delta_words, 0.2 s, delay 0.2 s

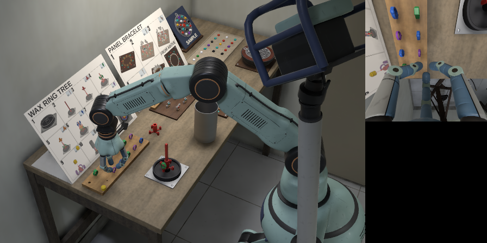R -229 1104 1052, 2 100 4, 51 2 -86, 17, tips 0 -17 146, 14 8 146, -14 8 146. Base. Camera 1186, 1 65 76, 100 -1 0

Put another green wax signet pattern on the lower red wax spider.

R left 71 down 14 away 4 tipnear 2 tipleft 2 open 1t500500500i500500500m500500500
